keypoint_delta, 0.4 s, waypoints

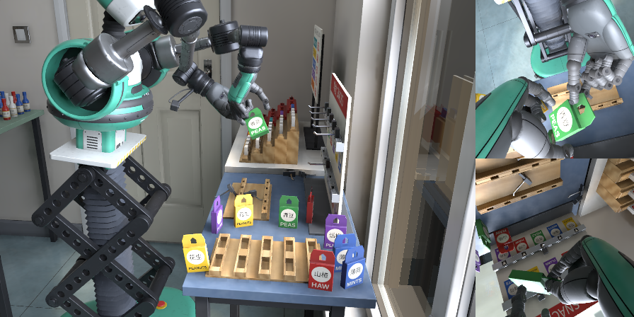R 23 308 1237, 76 18 -63, 36 68 63, 0, tips 15 41 125, 16 54 125, 6 45 64, -10 43 57, -22 41 52. L 46 289 1191, 51 82 28, 84 -54 7, 43, tips 15 -7 124, 15 -86 125, 6 -44 74, -10 -40 66, -22 -39 59. Base. Camera 583, 0 33 94, 100 0 0

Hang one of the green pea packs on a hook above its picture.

R500500500t501508497i501492497m500500500r500500500l501499500 L517519501475526486474507493t500499500i500500500m500500500r500500500l500500500 B500500500
